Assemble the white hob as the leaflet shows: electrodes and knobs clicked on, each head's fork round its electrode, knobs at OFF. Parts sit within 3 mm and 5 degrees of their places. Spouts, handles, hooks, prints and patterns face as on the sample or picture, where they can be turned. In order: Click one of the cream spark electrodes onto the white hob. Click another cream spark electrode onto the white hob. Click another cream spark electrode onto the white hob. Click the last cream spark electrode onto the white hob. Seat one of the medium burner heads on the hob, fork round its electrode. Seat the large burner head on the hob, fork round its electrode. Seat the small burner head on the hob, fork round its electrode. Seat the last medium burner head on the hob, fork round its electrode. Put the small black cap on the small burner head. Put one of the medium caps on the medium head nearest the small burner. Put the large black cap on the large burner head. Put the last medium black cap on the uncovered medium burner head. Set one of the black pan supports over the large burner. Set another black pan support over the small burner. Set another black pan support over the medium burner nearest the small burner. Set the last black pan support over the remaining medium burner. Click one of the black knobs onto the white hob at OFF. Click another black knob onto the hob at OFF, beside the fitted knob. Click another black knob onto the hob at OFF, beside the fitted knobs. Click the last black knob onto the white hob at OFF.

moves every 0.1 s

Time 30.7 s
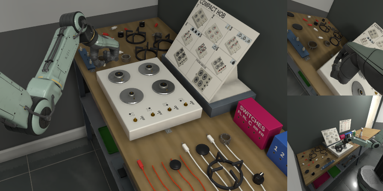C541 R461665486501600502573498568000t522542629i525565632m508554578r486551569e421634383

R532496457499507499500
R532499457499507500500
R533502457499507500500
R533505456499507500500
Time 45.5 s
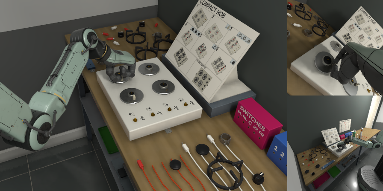C541 R477673474508600502586493551000t522543628i525566631m508553578r487550569e423638374

R500504500
R500506500
R500509499
R500512499
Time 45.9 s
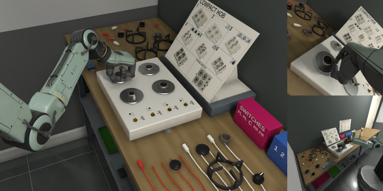C541 R477674474508600502586492551000t522542628i525566630m508553578r487550569e423638374

R500514500
R500515500
R500516500
R499515500
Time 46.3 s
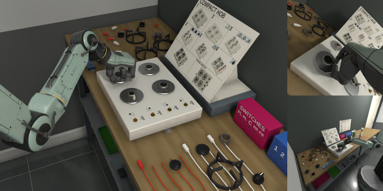C541 R477674474508600503585491551000t522542627i525565629m508553578r487550569e423638374

R499510500
R499504500
R500501500
R500498500
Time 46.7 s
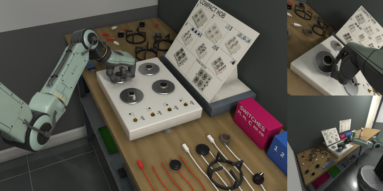C541 R477674474507600502586493551000t522542628i525565630m508553578r487550569e423638374

R500497500
R500497500
R500497500
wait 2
Rt500502499i500498499
Rt500499500i500500499
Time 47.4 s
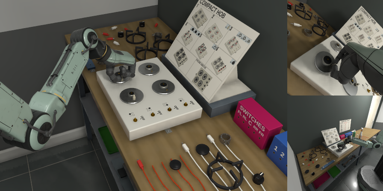C541 R477673474508600501586493551000t522542629i525565631m508553578r487550569e423638374

Ri500501500
hold
Rt500499499i500502500
Rt500498500
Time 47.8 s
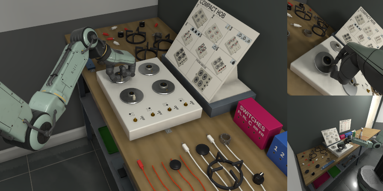C541 R477672474508600502586493551000t522541629i525566631m508553578r487550569e423638375

Rt500495500i499506500m500500502r500500502
Rt500495500i499508500m500499506r500499505
Rt500497500m500500507r500499507
Rt501500500m500500507r500499507
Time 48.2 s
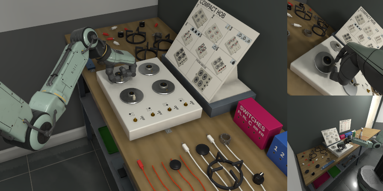C541 R477673474508600501586493551008t522536629i524575630m508552585r487549575e423638375

Rm500500505
Rt500501500r500500503
Rm500500502
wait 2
R500499500t500498500i500502500
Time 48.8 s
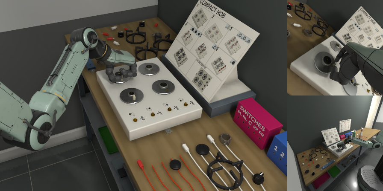C541 R477673474508600501586493551007t522537629i524575630m508552589r487549579e423638375

R500498500
R500494498
R502491495500498500500
R506489486500494500500
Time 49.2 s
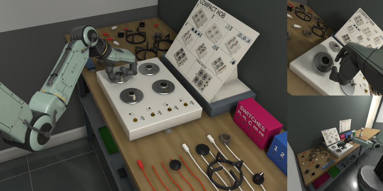C541 R478670472508600502584493554010t522536629i524577630m508552589r487549579e423638374

R510489475500490500500
R514491466500487500500
R515493464500486500500
R512495472500489501500
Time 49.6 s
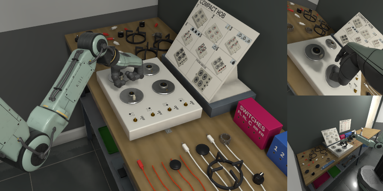C541 R483666460508600503574492567010t522536629i524577630m508552589r487549579e423642362

R507497482500493501500
R503499492499497500500
R501500498
hold
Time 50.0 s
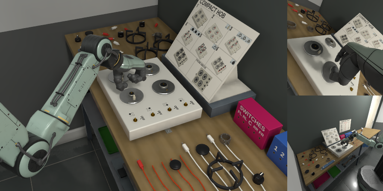C541 R485665455507600503569493572010t522536629i524577630m508552589r487549579e423643359

R500500500500500500500
hold
B500500507
B500500518
B500500531
R499500501 B500500541
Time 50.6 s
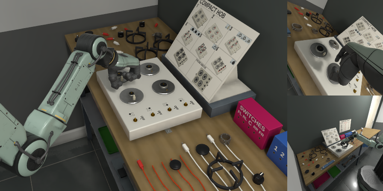C541 R478665459506600504565493575010t522536629i524577630m508552589r487549579e421643360

R498500501 B500500549
B500500555
B500500558
B500500558
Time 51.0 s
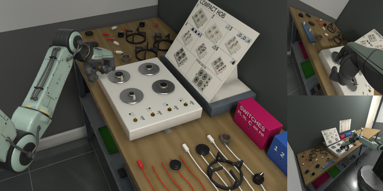C541 R456665468506600504554493584010t522536629i524577630m508552589r487549579e414643362

B500500555
B500500549
B500500541
B500500531
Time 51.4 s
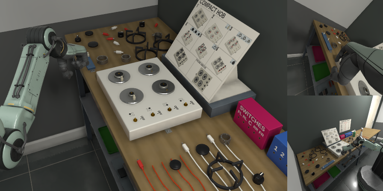C541 R429665474505600505538493592010t522536629i524577630m508552589r487549579e406643363

R501500500 B500500519
hold
R502500500 B504500500
B512500499
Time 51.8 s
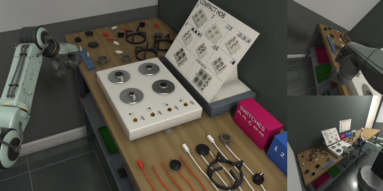C541 R423665475505600506535493593010t522536629i524577630m508552589r487549579e405643364

B520500499
B526500500
B533500500
B539500500
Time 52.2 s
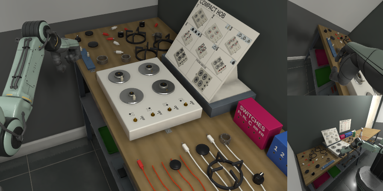C541 R422665487505600506535493593010t522536629i524577630m508552589r487549579e403643375

B545500500
B550500501
B554500501
B557500501
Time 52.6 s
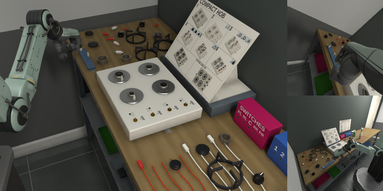C541 R419665505505600506535493593010t522536629i524577630m508552589r487549579e400643396

B560500500
B562500500
B562500501
B561500501
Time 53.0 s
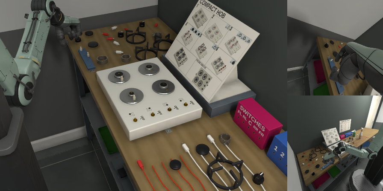C541 R415665536505600506535493593010t522536629i524577630m508552589r487549579e396643423

B560500500
B558500500
B555500501
B551500501
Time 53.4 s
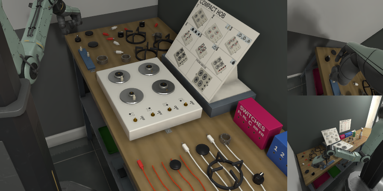C541 R411665561505600505535493593010t522536629i524577630m508552589r487549579e392643449

B546500500
B540500500
B534500500
B528500500
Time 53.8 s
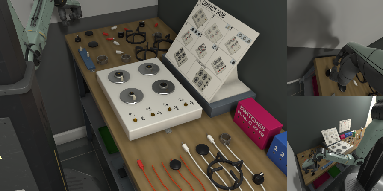C541 R408665580505600505535493593010t522536629i524577630m508552589r487549579e390643467

B521500500
B514500501
hold
hold
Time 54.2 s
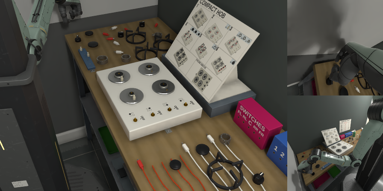C541 R406666587505600505535493594010t522536629i524577630m508552589r487549579e389643474

hold
hold
hold
R501501499500499500500
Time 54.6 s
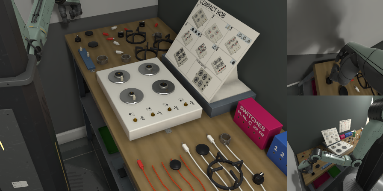C541 R407665586505600506535493594010t522536629i524577630m508552589r487549579e389643474

R503501495500498500500
R509503486499494500500
R514506477499489501500
R519508469499485501500
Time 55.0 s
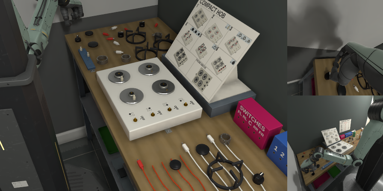C541 R410667580504600505525494597010t522536629i524577630m508552589r487549579e390644468

R523509464499483501500
R524510462498482501500
R524510462498482501500
R524510462498481501500
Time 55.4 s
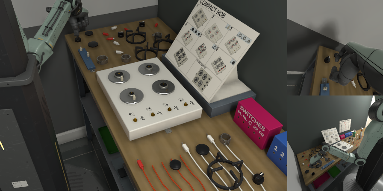C541 R419670565502600504502496600010t522536629i524577630m508552589r487549579e391646458

R524511462497481500500
R524510462497482500500
R523510463497482500500
R520509468497484500500
